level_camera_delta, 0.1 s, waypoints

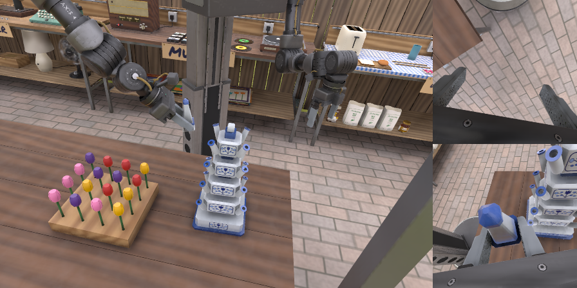R -56 424 683, 72 68 14, 16 3 -99, 38. L 410 469 829, 0 100 0, 82 0 58, 110. Camera 691, 4 59 81, 100 -7 0

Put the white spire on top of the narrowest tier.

R553414417499517501490 L500500500
